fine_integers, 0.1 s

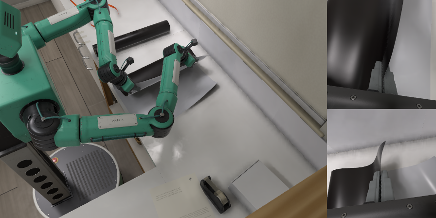R 834 -56 125, 74 13 -66, 9 -99 -9, 2. L 488 -79 124, 56 1 -83, 8 -100 4, 2. Camera 200 -874 1134, 27 51 -82, 87 -49 -1
83375,-5554,12450,-27608,-720,-12332,160,48825,-7876,12388,29897,1443,9101,164

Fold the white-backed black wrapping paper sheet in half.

83258,-8347,9863,-27474,-500,-12322,50,48728,-10307,10058,29708,1428,9021,0
